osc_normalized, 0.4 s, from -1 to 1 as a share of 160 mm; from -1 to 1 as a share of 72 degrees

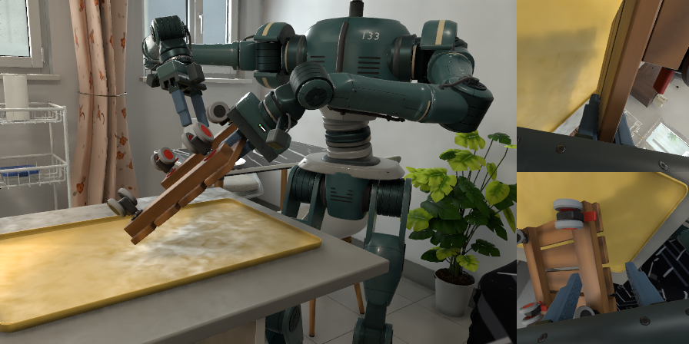R 443 -228 225, 16 43 -89, -98 -1 -18, 60. L 557 -102 177, 7 -75 -65, 33 -60 73, 12. Base. Camera 1244 280 332, -89 -40 -22, -41 91 3

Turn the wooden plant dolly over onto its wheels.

[-0.135, -0.086, 0.196, -0.032, -0.045, -0.030, -0.09, -0.053, -0.007, 0.234, 0.000, 0.349, 0.278, 1.00, 0.000, 0.000, 0.000]
